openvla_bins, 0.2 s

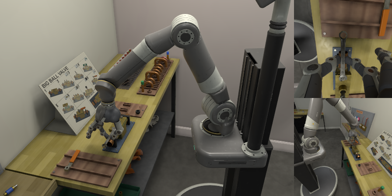R -178 178 1348, -3 84 54, -96 -19 23, 7, tips 0 -17 175, 30 95 176, 0 13 177, -30 94 176. Base. Camera 932, -4 -85 -52

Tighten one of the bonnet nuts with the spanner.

121 127 130 130 148 142 0 128 128 128 128 128 128 128 129 128 128 128 128 128 128 128
